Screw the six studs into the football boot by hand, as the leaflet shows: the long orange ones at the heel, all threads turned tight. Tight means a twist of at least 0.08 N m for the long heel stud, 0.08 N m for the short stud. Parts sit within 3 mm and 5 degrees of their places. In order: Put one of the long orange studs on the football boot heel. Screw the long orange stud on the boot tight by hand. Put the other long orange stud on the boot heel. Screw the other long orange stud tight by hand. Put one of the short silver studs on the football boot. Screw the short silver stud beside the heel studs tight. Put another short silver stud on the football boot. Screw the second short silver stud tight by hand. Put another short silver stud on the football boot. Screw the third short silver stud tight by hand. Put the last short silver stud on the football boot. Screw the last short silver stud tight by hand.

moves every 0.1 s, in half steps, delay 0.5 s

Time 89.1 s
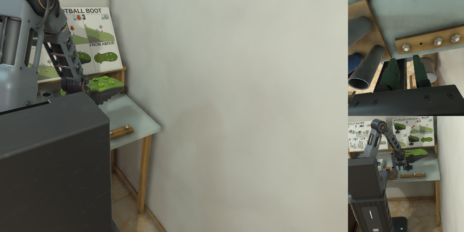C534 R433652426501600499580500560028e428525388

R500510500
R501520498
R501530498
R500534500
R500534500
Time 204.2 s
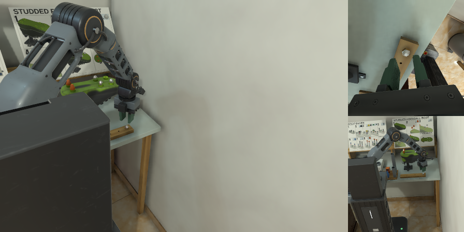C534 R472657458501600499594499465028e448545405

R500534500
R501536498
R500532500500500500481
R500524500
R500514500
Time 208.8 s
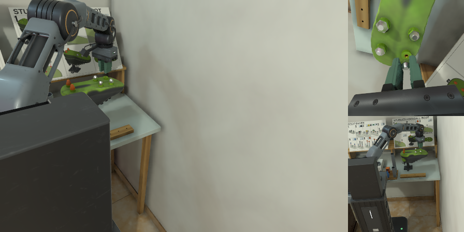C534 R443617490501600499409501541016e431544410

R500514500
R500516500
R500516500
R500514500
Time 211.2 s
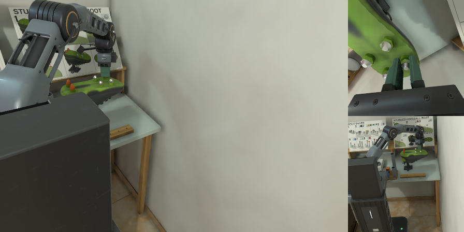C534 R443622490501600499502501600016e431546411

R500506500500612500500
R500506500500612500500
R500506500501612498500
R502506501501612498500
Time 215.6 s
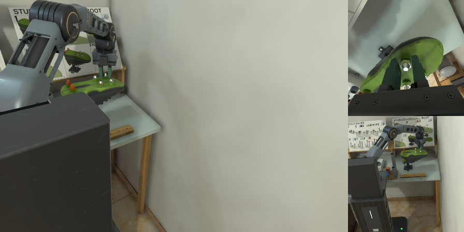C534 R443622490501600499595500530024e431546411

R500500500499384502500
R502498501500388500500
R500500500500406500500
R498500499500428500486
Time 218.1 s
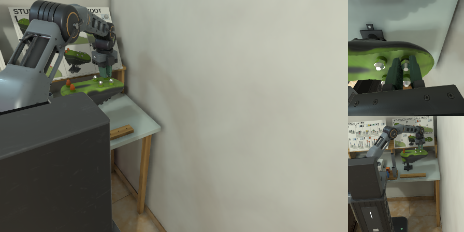C534 R443622490501600499581500559016e431546411

R500502500500616500500
R500502500500616500500
R500502500501616498500
R500502500502616499500
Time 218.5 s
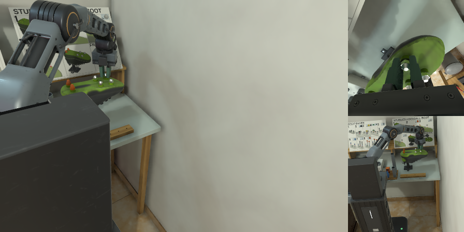C534 R443623490501600499598499480016e431546411

R500502500502616499500
R500502500500616500500
R500502500500616500500
R500502500500616500500
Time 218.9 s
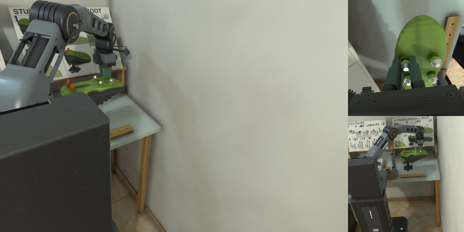C534 R443623490501600498559498420016e431546411

R500500500500616500500
R500500500502616499500
R500502500502612499510
R500500500501594498508
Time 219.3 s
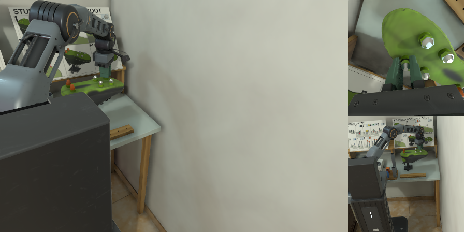C534 R443623490501600498480499402016e431546411

R500500500500572500500
R500500500500540500500
hold
hold
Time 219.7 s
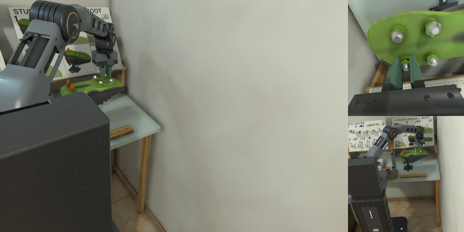C534 R443623490501600499414500449016e431546411

R500500500500490500500
R500500500500452500500
R500500500500412500500
R500500500500390500500
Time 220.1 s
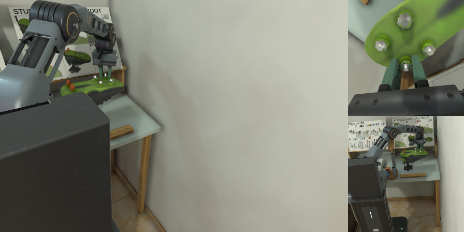C534 R443623490501600499401500490024e431546411

R500498500500384500500
R500498500499384502500
R500500500498384501500
R500500500498384499500
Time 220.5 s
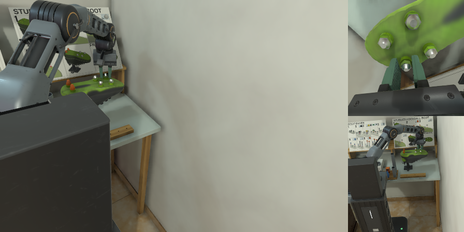C534 R443623490501600499409500458024e431546411

R500500500500384500500
R500500500500384500500
R500500500499384502500
R500500500498384501500
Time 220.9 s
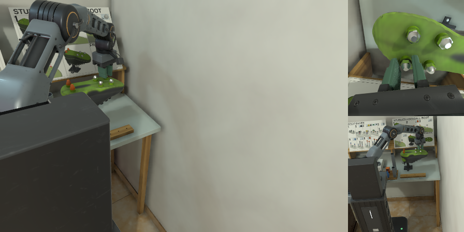C534 R443623490500600499469499405024e431546411

R500498500498386499500
R500500500500386500500
R500500500500384500500
R500500500500384500500
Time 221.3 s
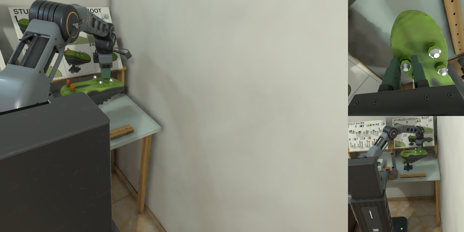C534 R443623490501600499550499413024e431546411

R500498500500384500500
R500500500498384501500
R500500500498384501500
R500500500500384500500
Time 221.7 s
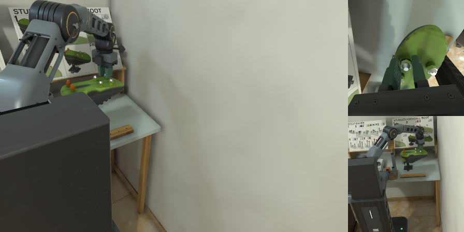C534 R443623490501600499598499478024e431546411

R500500500500386500500
R500500500500386500500
R500500500498384499500
R500500500500384500500
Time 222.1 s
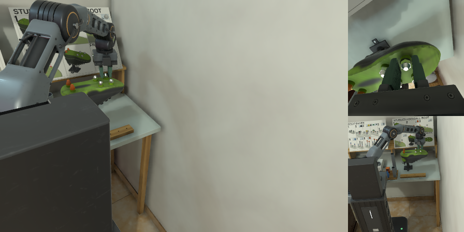C534 R443623490500600498582501558024e431546411

R500500500500388500500
R500500500500406500500
R500500500498428499486
R500500500500458500500
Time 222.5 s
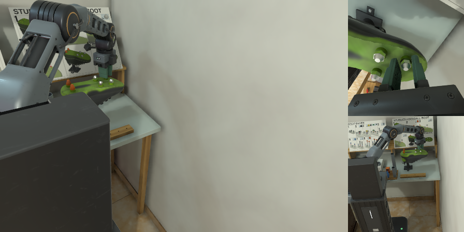C534 R443623491501600499523501597024e431546411

R500500500
R501500498500498500500
hold
hold
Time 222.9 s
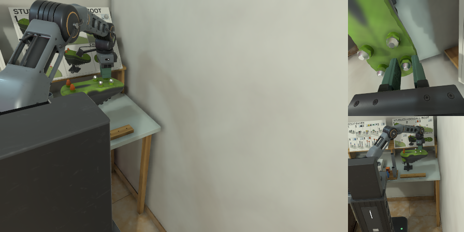C534 R443623490501600499452501588024e431546411

hold
hold
hold
R500500500500546500490
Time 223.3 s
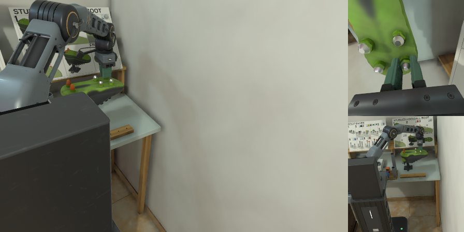C534 R443623490501600499441501581016e431546411

R500500500500592500500
R500500500500614500500
R500500500500616500500
R500500500500616500500
R500500500500616500500
R500500500501616498500
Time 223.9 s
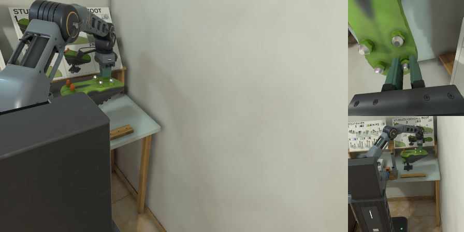C534 R443623490501600499460501591016e431546411

R500500500501616498500
R500500500502616499500
R500500500502616499500
R500502500500616500500
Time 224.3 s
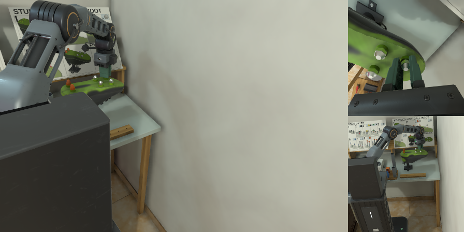C534 R443623490500600498540501592016e431546411

R500502500500616500500
R500502500501616498500
R500502500501618498500
R500502500502616501500
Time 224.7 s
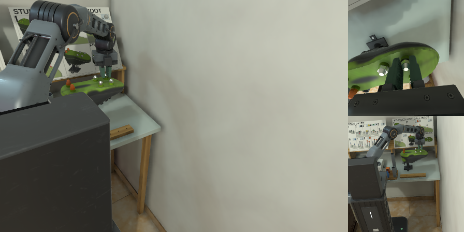C534 R443623490501600499591500541016e431546411

R502502501502616501500
R502502501500616500500
R502502501501616498500
R500502500501616498500
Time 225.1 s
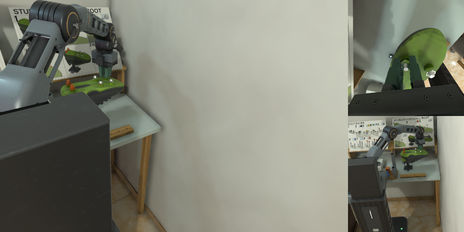C534 R443623490501600499592499460016e431546411

R500502500501616498500
R500502500500616500500
R500502500500616500500
R501502498502616499500
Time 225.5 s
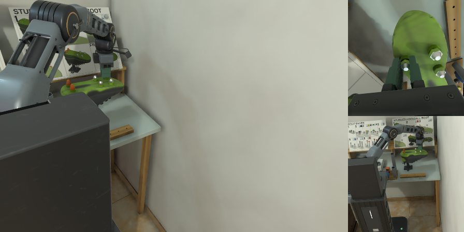C534 R443623490500600499522499402016e431546411

R501502498501612498510
R501502498500594500509
R501502498500572500500
R501500498500540500500
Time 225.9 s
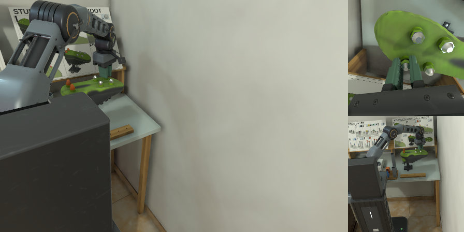C534 R443623490500600498442499418016e431547411

hold
hold
R499500502500490500500
R499500502500452500500
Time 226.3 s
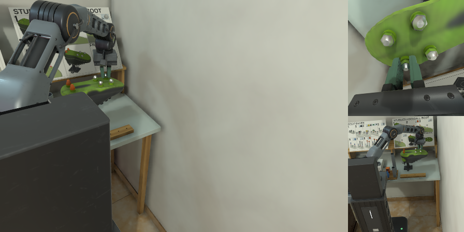C534 R443623491500600499402500478016e431546411

R500500500500412500500
R500500500500390500500
R500498500500384500500
R500500500500384500500
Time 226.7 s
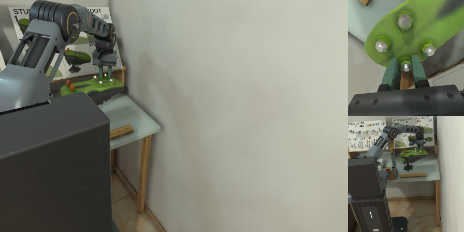C534 R443623490500600499401500489025e431546411

R500500500500384500500
R500500500498384499500
R500498500498384499500
R500500500498384501500
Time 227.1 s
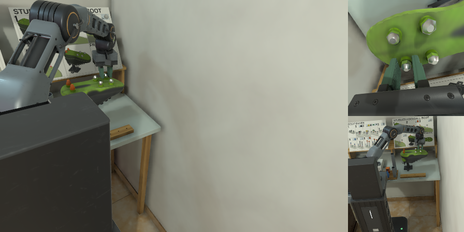C534 R443623490501600499426500433025e431546411

R500500500499386502500
R500500500499386502500
R500498500500384500500
R500500500500384500500
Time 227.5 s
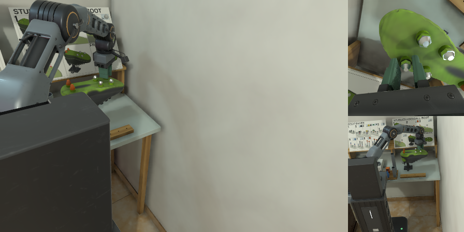C534 R443623490501600499490499401025e431546411

R500500500500384500500
R500500500498384499500
R500500500498384499500
R500500500500384500500
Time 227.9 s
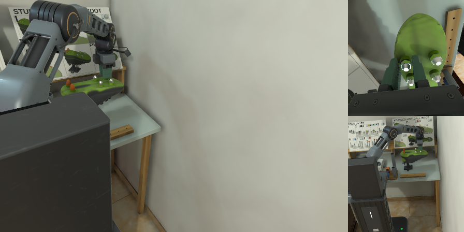C534 R443623490500600499567499425025e431546411

R500500500499386502500
R501498498498386499500
R500500500498384499500
R500500500500384500500
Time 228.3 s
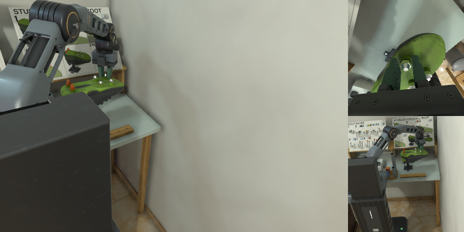C534 R443623490501600499600499499025e431546411

R500500500499384502500
R500500500499384502500
R500500500500388500500
R500500500500406500500
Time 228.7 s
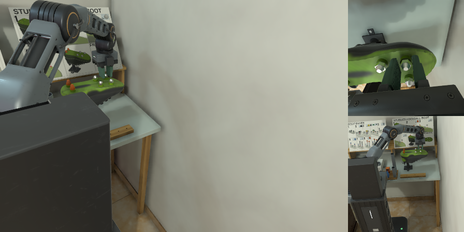C534 R443623490501600498560501580025e431546411

R500500500500428500485
R500500500500460500500
R500500500500484500500
hold
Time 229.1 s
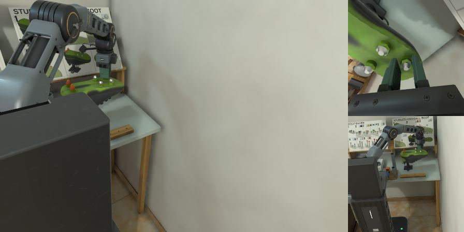C534 R443623490500600499491501600025e431546411

hold
hold
hold
hold
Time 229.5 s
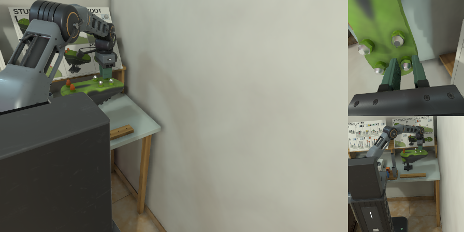C534 R443623490501600499441501581023e431546411

R500500500500548500500
R500500500500594500500
R500500500500614500500
R500500500500614500500
R500500500501616498500
R500500500501616498500
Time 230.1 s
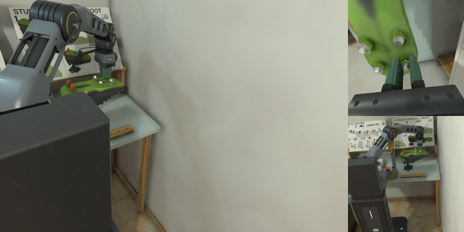C534 R443623491501600499443501582016e431546411

R500500500501616498500
R500500500502616501500
R500500500502616501500
R500502500500616500500
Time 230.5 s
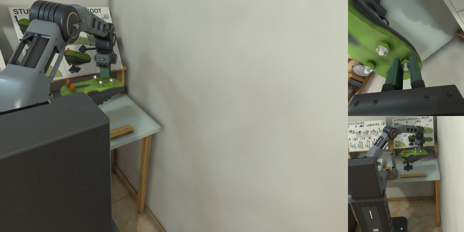C534 R443623490500600499520501598016e431546411

R500502500500616500500
R500502500501616498500
R500502500501616498500
R500502500500616500500
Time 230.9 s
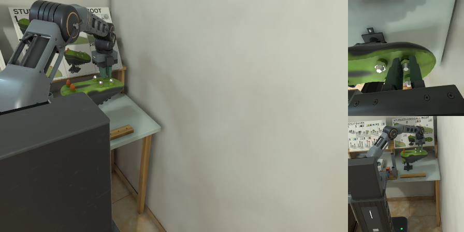C534 R443623490501600499586500551016e431546411

R502502501502616501500
R502502501501618498500
R502502501501618498500
R502502501500616500500
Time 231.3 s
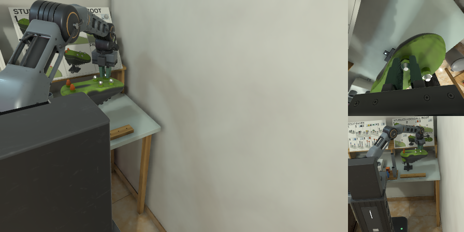C534 R443623490501600499595499470016e431546411

R500502500502616499500
R500502500502616499500
R500502500501616498500
R502500499500616500500
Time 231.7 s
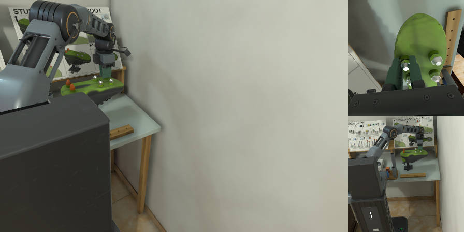C534 R443623490501600498541498409016e431546411

R502500499500616500500
R502502499500612500510
R501500498501594498508
R501500498501570498500
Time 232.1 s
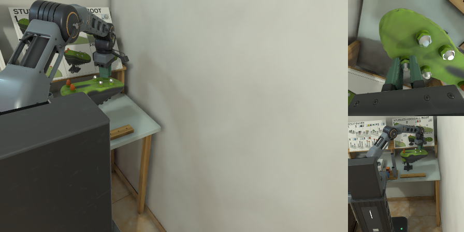C534 R443623490501600499460499408016e431546411

R501500498500540500500
hold
R499500502
R499500502500490500500
